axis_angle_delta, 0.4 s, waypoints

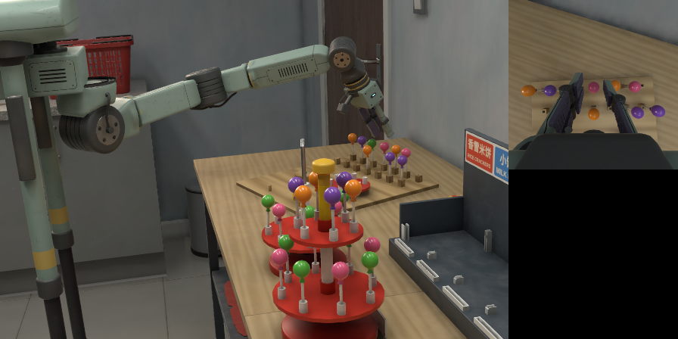R 966 148 127, 48 15 -87, 29 -96 0, 34. Base. Camera 358 -1520 544, 14 95 -28, 98 -17 -6

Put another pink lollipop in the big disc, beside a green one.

position: 0.2 0.0 -4.2
base: 0.0 0.0 0.0
